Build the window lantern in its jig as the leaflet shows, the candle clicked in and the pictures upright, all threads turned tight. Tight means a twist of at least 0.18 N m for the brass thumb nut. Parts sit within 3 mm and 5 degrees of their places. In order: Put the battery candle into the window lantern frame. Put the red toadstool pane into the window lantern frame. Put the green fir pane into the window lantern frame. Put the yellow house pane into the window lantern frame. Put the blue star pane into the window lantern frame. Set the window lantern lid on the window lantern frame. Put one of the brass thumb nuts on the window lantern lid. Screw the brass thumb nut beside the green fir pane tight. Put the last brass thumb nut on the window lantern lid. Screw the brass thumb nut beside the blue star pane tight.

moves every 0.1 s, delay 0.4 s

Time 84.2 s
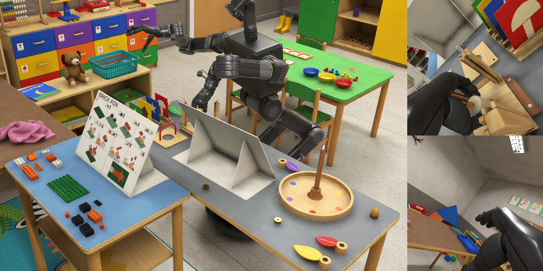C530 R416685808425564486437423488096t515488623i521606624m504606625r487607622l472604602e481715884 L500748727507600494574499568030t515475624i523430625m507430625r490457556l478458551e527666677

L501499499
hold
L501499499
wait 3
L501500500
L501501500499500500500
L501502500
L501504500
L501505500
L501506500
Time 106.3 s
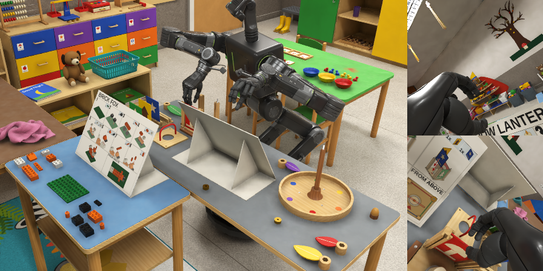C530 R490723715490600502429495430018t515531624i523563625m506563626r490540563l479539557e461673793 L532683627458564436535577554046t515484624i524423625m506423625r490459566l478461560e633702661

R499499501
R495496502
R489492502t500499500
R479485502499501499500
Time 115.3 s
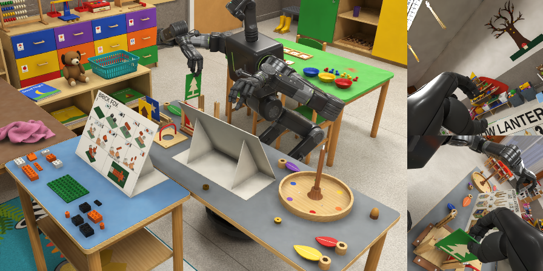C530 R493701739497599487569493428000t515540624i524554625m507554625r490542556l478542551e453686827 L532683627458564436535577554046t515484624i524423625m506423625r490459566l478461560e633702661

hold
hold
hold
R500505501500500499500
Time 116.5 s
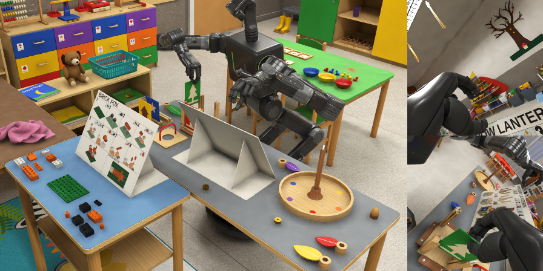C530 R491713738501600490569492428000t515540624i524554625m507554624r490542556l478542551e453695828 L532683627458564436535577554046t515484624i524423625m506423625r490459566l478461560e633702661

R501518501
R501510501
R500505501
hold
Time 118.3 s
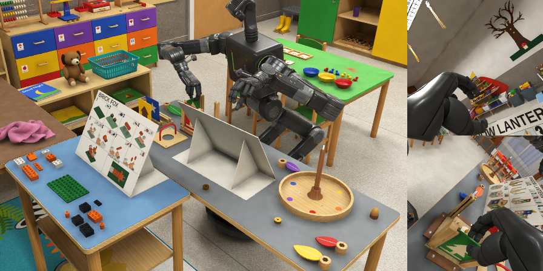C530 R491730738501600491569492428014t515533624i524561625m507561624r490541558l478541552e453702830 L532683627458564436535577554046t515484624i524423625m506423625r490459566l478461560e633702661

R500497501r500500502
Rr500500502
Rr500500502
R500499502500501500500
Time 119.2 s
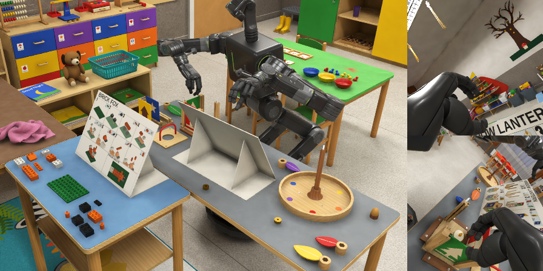C530 R491723738501600491568492427018t515530625i524564626m507563625r490540566l479539560e453699829 L532683627458564436535577554046t515484624i524423625m506423625r490459566l478461560e633702661

R470470496501529499500m500501500
R467477495501531499500
R464485494501532500500i500501500
R462497494500531500500
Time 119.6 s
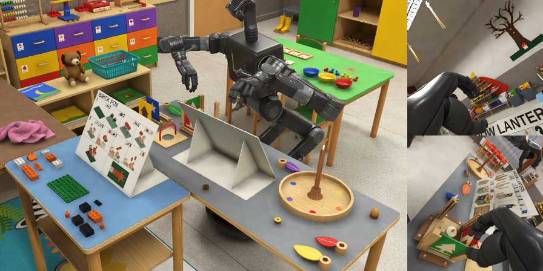C530 R485715737500600492551493414019t515530625i524564626m507564625r490540566l479539560e453691832 L532683627458564436535577554046t515484624i524423625m506423625r490459566l478461560e633702661

R460507494500531499500t500499500m500501500
R458515493500532499500
R457518492500531499500i500501500e499500494
R457520492501531499500e499500490
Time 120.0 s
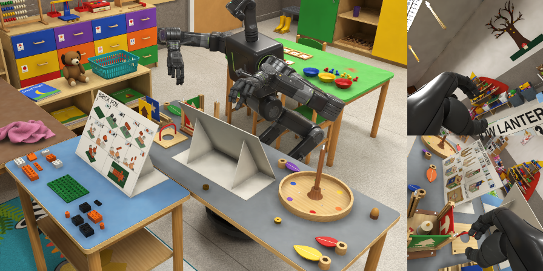C530 R470707734498600494508494401021t515529625i524565626m507565625r490540566l479539560e453684834 L532683627458564436535577554046t515484624i524423625m506423625r490459566l478461560e633702661

R459520493501530499500t500499500e499502486
R463518494500528499500e500502485
R469516495500524499500
R478510497500517500500
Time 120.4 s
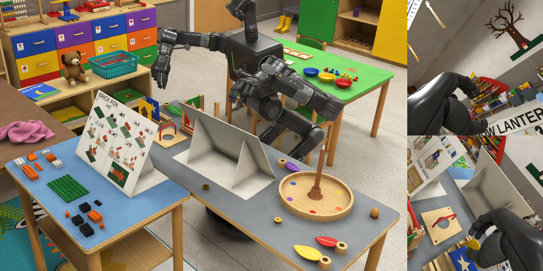C530 R452713731497600495463495407022t515528625i524566626m507566625r490540566l479539560e453684832 L532683627458564436535577554046t515484624i524423625m506423625r490459566l478461560e633703661

R487507499500510500500
R494502500
R499500501500501501500
hold
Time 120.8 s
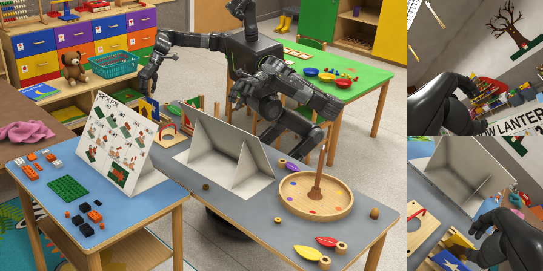C530 R437721728498600497431497428023t515527625i524566626m507566625r490540566l479539560e453685826 L532683627458564436535577554046t515484624i524423625m506423625r490459566l478461560e633702661

hold
R500503501
R500509501500500499500t500501500i500499500m500499500
R500515501
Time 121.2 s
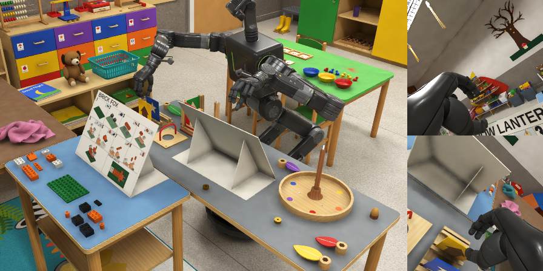C530 R434722728497600497427496432023t515527625i524566626m507566625r490540566l479539560e453686825 L532683627458564436535577554046t515484624i524423625m506423625r490459566l478461560e633702661

R500517501t500503500i500497500m500497500
R501516501501500500500t501506499i499497499m500498499
R501515501t500503500i500497500m500498500
R500510501t500504499i500498499m500498499
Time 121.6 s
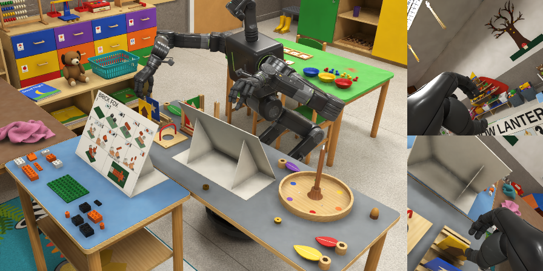C530 R434725728498600497427497432023t515528625i524566626m507565625r490540566l479539560e453688825 L532683627458564436535577554046t515484624i524423625m506423625r490459566l478461560e633702661

R500506501t500507498i500496499m499496499r500500498l500500498
Rt500499500i500499500m500499500r499500500l499500500
Ri500501501r500500501l500500501
Rt500496501r500500501l500500501
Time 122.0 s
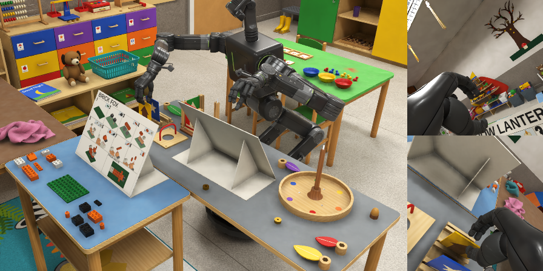C530 R434732728498600499427498432015t515532624i524563625m507563625r490540566l479539560e453691825 L532683627458564436535577554046t515484624i524423625m506423625r490459566l478461560e633702661

hold
Rt500502500i500497500m500498500
Rt500505500i500494500m500496500
R500500501i500494500m500495500
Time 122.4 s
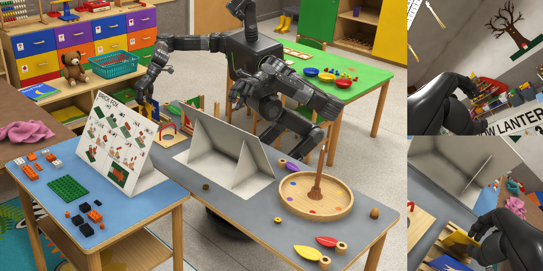C530 R434733728498600498427498432014t515533624i524562625m507561625r490540566l478539560e453692825 L532683627458564436535577554046t515484624i524423625m506423625r490459566l478461560e633702661

Rt500505500i500494499m500495500
Rt500504500i500494499m500495500
Rt500504500i500495500m500495500
Rt500501500i499500500m499500500
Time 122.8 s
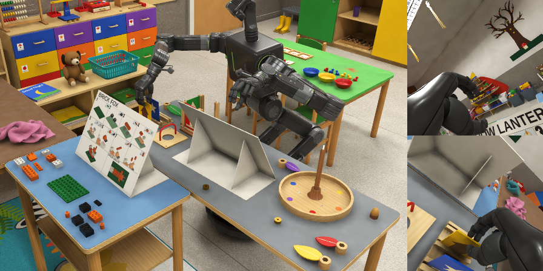C530 R434733728498600498427498432007t515536624i524557626m507558625r490540566l478539560e453692825 L532683627458564436535577554046t515484624i524423625m506423625r490459566l478461560e633702661

Rt500505498i499499499m499499499r500500499l500500499
R501498502t501510496i499497498m499498498r500500497l501500497
R501494502t501511496i499495498m500495498
R501486502r500500497l501501497
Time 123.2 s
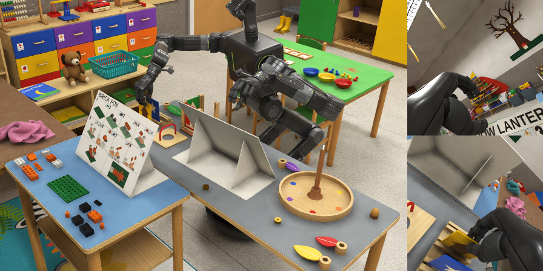C530 R434733728498600498427497432001t515538625i524553626m507554626r490540566l478539560e453692825 L532683627458564436535577554046t515484624i524423625m506423625r490459566l478461560e633702661

R501475501i499494498m500495498r500500497l501501497e500486499
R501465501e500481498
R500455501r500500497l500500498e501477497
R500449502l500500498e502476495
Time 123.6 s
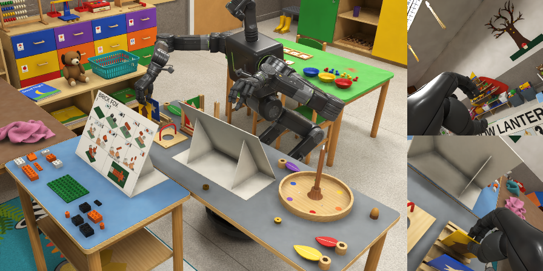C530 R434731728498600498427497432000t515540624i524554625m506554625r490540563l479539557e453691825 L532683627458564436535577554046t515484624i524423625m506423625r490459566l478461560e633702661

R501444501i498495498r500501497l500500498e504473494
R503446501500499500500e505472494
R508451500500496500500r500501498l500501498
R515459500500492500500
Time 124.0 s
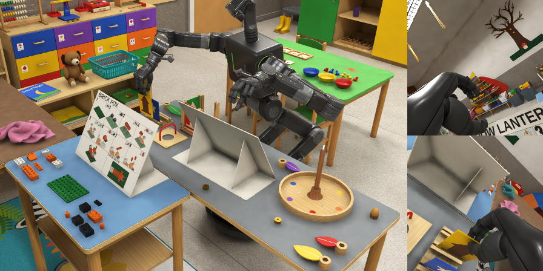C530 R434713728498600498427497432000t515540624i524553625m506554625r490540560l479540554e453681824 L532683627458564436535577554046t515484624i524423625m506423625r490459566l478461560e633702661

R524468498499486501500
R534476497499480501500r499501499l500501499
R544485496499475501500
R550491495499472501500
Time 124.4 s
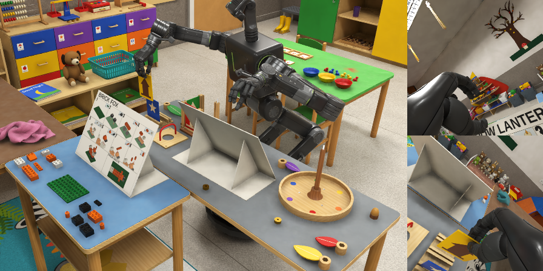C530 R438693727498600498431497428000t515540624i523553625m506554625r491541557l479541552e455671821 L532683627458564436535577554046t515484624i524423625m506423625r490459566l478461560e633702661

R553495494500470501500
R554495494500469501500e500503491
R554496495499469501500e501502487
R553497495499469501500e501505484
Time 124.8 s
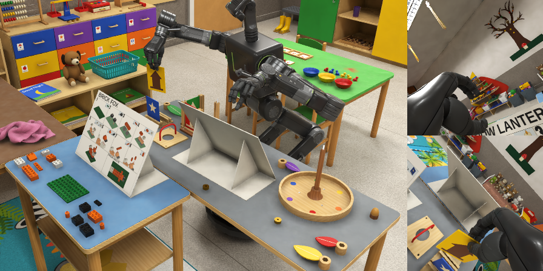C530 R455686725497600496459495409000t515540624i523553625m506554625r490542556l478542551e455671821 L532683627458564436535577554046t515484624i524423625m506423625r490459566l478461560e633702661

R553501495499469501500e501508481
R551506494499469501500
R550513494499469500500
R548518495498469500500
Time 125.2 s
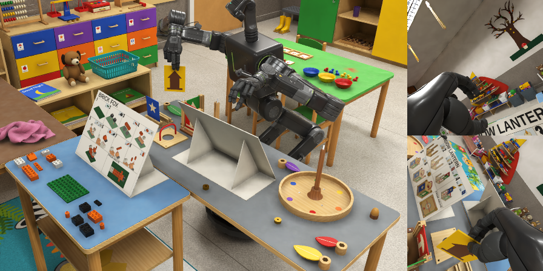C530 R478685722497600494504495400000t515540624i523553625m506554625r490542556l478542551e455672815 L532683627458564436535577554046t515484624i524423625m506423625r490459566l478461560e633702661

R542519496498473500500
R535517497499477500500
R525512498499484500500
R515507500499491500500
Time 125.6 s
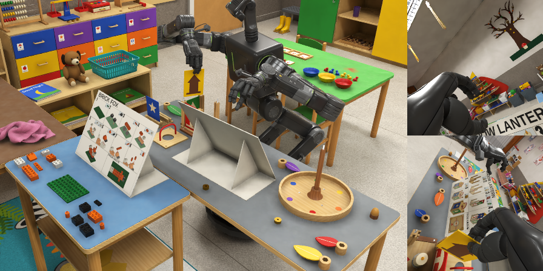C530 R499690718499600492548493412000t515540624i523553625m506554625r490542556l478542551e456678805 L532683627458564436535577554046t515484624i524423625m506423625r490459566l478461560e633702661

R507502501500496500500
hold
R500499501500500499500
hold
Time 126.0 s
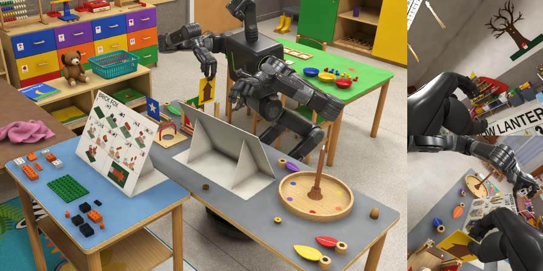C530 R510696717500600490568492427000t515540624i523553625m506554625r490542556l478542551e458684798 L532683627458564436535577554046t515484624i524423625m506423625r490459566l478461560e633702661

hold
R501500502
R501501502499501501500
R502503503499502502500
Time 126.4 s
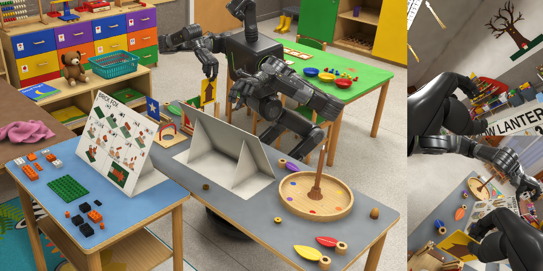C530 R511696717501600490569492428000t515540624i523553625m506554625r490542556l478542551e458685798 L532683627458564436535577554046t515484624i524423625m506423625r490459566l478461560e633702661

R503504504498503501500
R503503504499502501500
R502502503499501501500
hold
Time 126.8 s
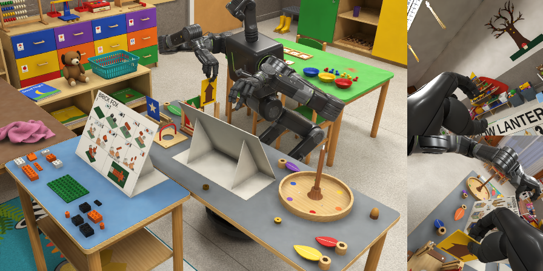C530 R511697717500599490568492427000t515540624i523553625m506554625r490542556l478542551e458685798 L532683627458564436535577554046t515484624i524423625m506423625r490459566l478461560e633702661

hold
hold
Rt500509497r500501499
R501500502501501500500
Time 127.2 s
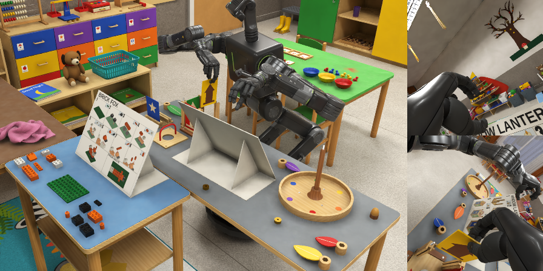C530 R512699718499599488566492426000t515540624i523553625m506554625r490542556l478542551e457685799 L532683627458564436535577554046t515484624i524423625m506423625r490459566l478461560e633702661

R501502502
R501504502e500499501
R501504503500500499500e499500502
R501503503501500499500
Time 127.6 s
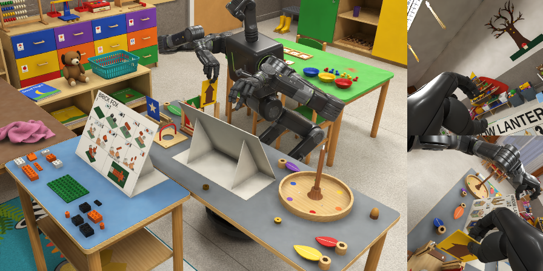C530 R512699718499599489566492425000t515540624i523553625m506554625r490543556l478542551e457685799 L532683627458564436535577554046t515484624i524423625m506423625r490459566l478461560e633702661

R500503500501500498500
R498503498501500498500
R498503499502500498500
R498501499
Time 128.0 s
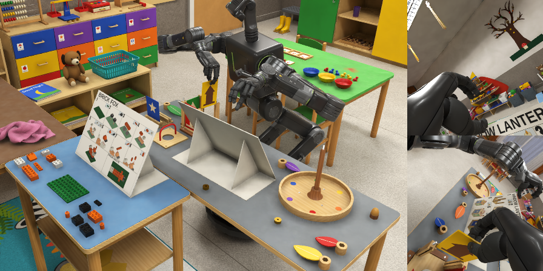C530 R512701718500599490566493425000t515540624i523553625m506554625r490543556l478542551e457685800 L532683627458564436535577554046t515484624i524423625m506423625r490459566l478461560e633702661

hold
hold
hold
R500504501500500499500
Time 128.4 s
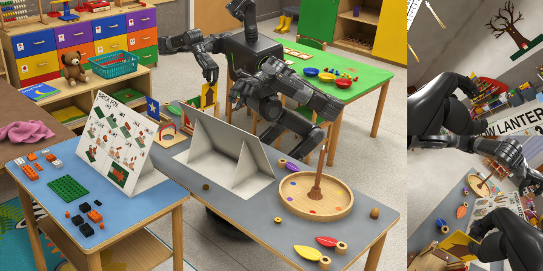C530 R511702717502600492566493425000t515540624i523553625m506554625r490543556l478542551e457687799 L532683627458564436535577554046t515484624i524423625m506423625r490459566l478461560e633702661

R499511501
R499521501501500499500
R499528500
R500535500
R500537501500501500500
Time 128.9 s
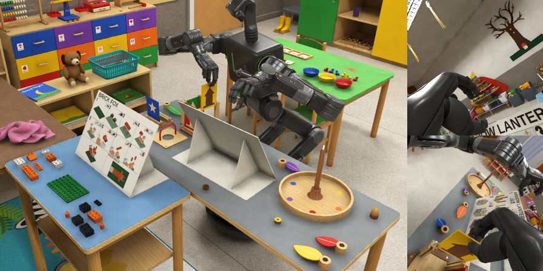C530 R511704717503600492565492425000t515540624i523553625m506554625r490543556l478542551e457689800 L532683627458564436535577554046t515484624i524423625m506423625r490459566l478461560e633702661

R500537502
R500534501e501518506
R501527501e501513505
R501519501
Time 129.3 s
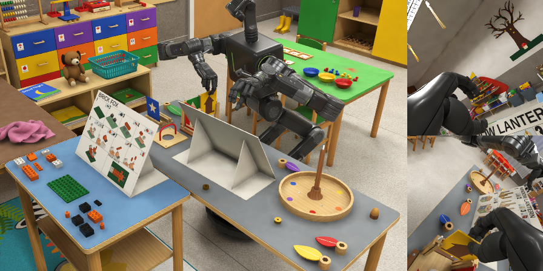C530 R511717717504600493565493425000t515540624i523553625m506554625r490543556l478542551e456698801 L532683627458564436535577554046t515484624i524423625m506423625r490459566l478461560e633702661

R500511501
R500505501
hold
hold
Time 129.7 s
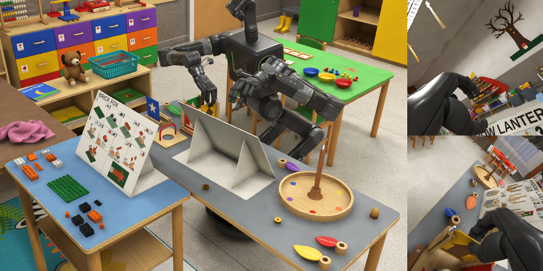C530 R511730717504600493565493424000t515540624i523553625m506554625r490543556l478542551e457704803 L532683627458564436535577554046t515484624i524423625m506423625r490459566l478461560e633702661

Rt500504499i500497499m500497499
R500499501t501500500i500499500m500499500
Rt500499500i500501500m500501500
Rt500499500i499502500m500502500
Rt500498500i500503500m500503500
R500498501t500497500i500503500m500503500
R500495502t500493500i500508500m500507500r500499504l500499503
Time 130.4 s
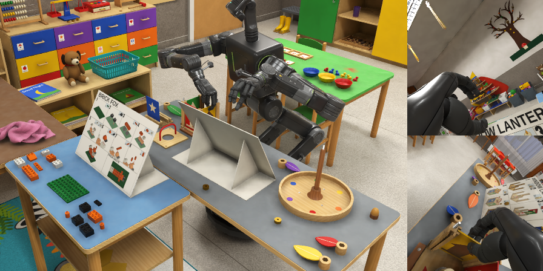C530 R511732717504600493565493424001t515538624i524554625m506554625r490543556l478542551e457705804 L532683627458564436535577554046t515484624i524423625m506423625r490459566l478461560e633702661

R501490502i500507500
R501482501m500505500r500498507l501498506
R501477501r500499504l500499503
R500480501r500500502
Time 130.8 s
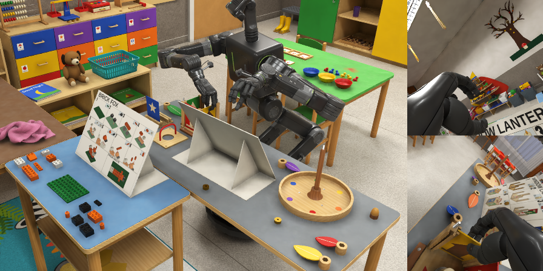C530 R510732717504600493565493424008t515535624i523558625m506558625r490542556l478541551e457704804 L532683627458564436535577554046t515484624i524423625m506423625r490459566l478461560e633702661

R500486501r500500502l500500502
hold
Rr500500502
Rr500500502l501500502
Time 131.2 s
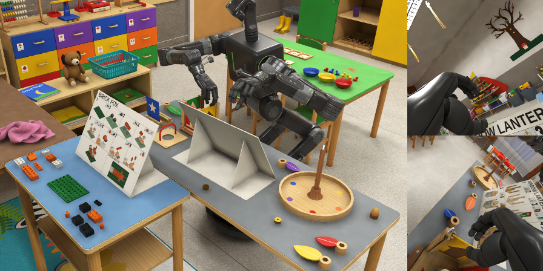C530 R510724717503600493565493424017t515531624i523563625m506563625r490541562l478540556e457700802 L532683627458564436535577554046t515484624i524423625m506423625r490459566l478461560e633702661

hold
R500498502
R496496503500503500500
R491493504500506500500i500501500
R483488506501512500500
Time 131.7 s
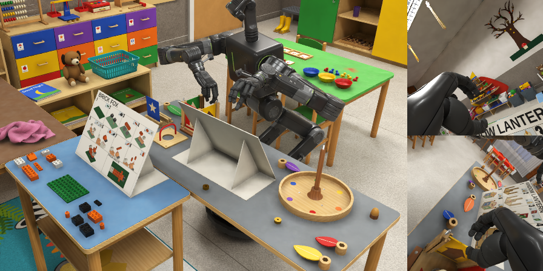C530 R511723717504600493565493424018t515530624i523563625m506563625r490541565l479539559e457700802 L532683627458564436535577554046t515484624i524423625m506423625r490459566l478461560e633702661

R474483508501519501500t500499500m500501500
R465480510502525501500
R460480512502528501500i500501500m500501500
R456485513502530500500t500499500e495480527
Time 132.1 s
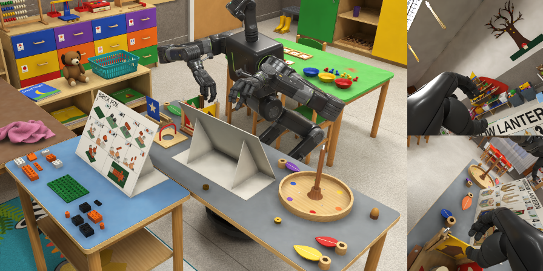C530 R507720718503600494558493419018t515530624i523564625m506563625r490541566l479539559e456698805 L532683627458564436535577554046t515484624i524423625m506423625r490459566l478461560e633702661

R454492513502531500500m500501500
R452500513502531500500
R452506513502530500500t500499500i500501500m500501500
R452510514502530499500
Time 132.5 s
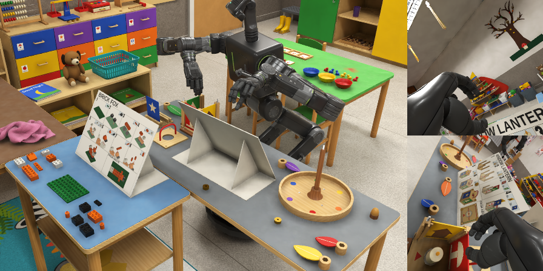C530 R490713722500600496522496402020t515529624i523565625m506564625r490541566l479539559e453690816 L532683627458564436535577554046t515484624i524423625m506423625r490459566l478461560e633702661

R452511514502530499500m500501500
R452512514503530499500
R453511513503530499500t500499500
R458509512502527500500e500497504
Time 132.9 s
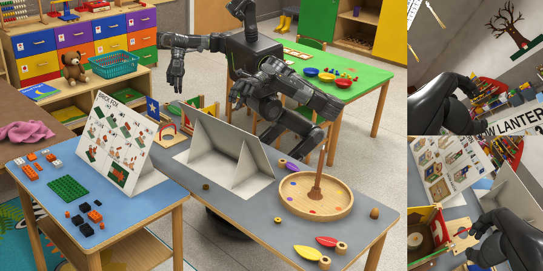C530 R470715728500600499477499403022t515528624i523565625m506565625r490541566l479539559e452688825 L532683627458564436535577554046t515484624i524423625m506423625r490459566l478461560e633702661

R465507511501522500500
R476505508501515500500
R485503505501509500500
R494501503501504501500
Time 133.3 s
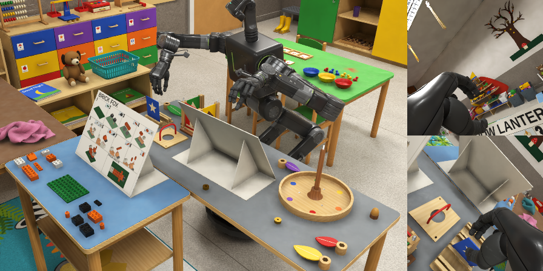C530 R450720733503600502439503421023t514528624i523566625m506566625r490541566l479539559e452688829 L532683627458564436535577554046t515484624i524423625m506423625r490459566l478461560e633702661

hold
R501498501
hold
hold
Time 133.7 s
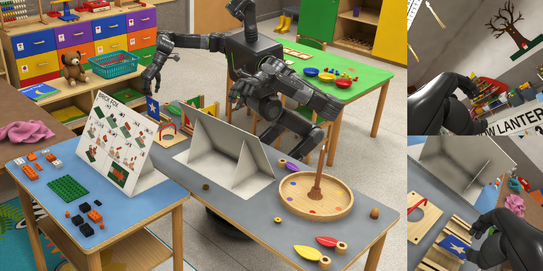C530 R443722736503600503427504432023t514527624i523566625m506566625r490541566l479539559e452688829 L532683627458564436535577554046t515484624i524423625m506423625r490459566l478461560e633702661

R500499501
R500502501
R500506501
R500511501t501501500i500499500m500499500
R500516501
R501518501
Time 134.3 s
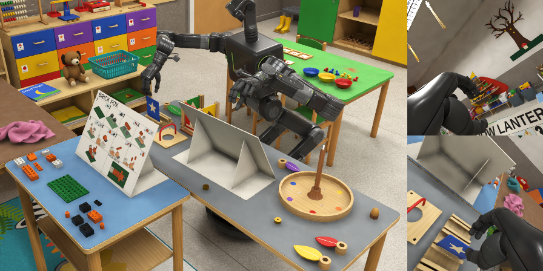C530 R443722735502600503427504432023t514527624i523566625m506566625r490541566l479539559e452688829 L532683627458564436535577554046t515484624i524423625m506423625r490459566l478461560e633702661

R501516501t500506499i500498499m500497499r500500499l500500499
R501512501t500502500i500498500m500498500r500500501l500499500
R500508502i500499500m500499500
R500504502t500504499i500497500m500498499r500500499l500500499
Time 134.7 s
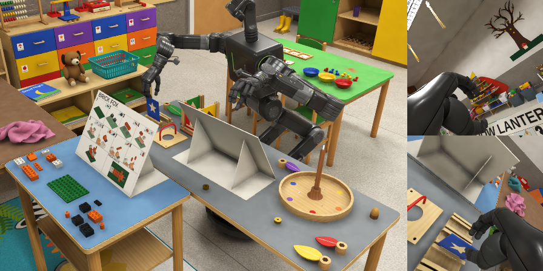C530 R442728735502600503427504432022t515528624i523565625m506565625r490541566l479539559e452692829 L532683627458564436535577554046t515484624i524423625m506423625r490459566l478461560e633702661

Rt500499500i500501500m500499500r500499500l500500501
Rt500503499i500499499m500498499r500500499l500501500
Rt500499501i501500500m500500501r500500501l500500501
Rt500501500i500499500m500499500
